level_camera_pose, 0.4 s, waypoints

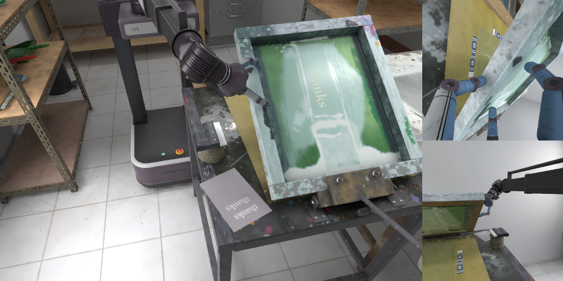R 111 458 723, 59 62 52, 79 -57 -22, 91, tips 0 -21 143, 61 35 147, -60 35 146. Camera 678, -1 68 74, 100 2 0
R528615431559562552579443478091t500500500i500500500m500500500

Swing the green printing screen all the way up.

R532599417576537553563440451080t500516494
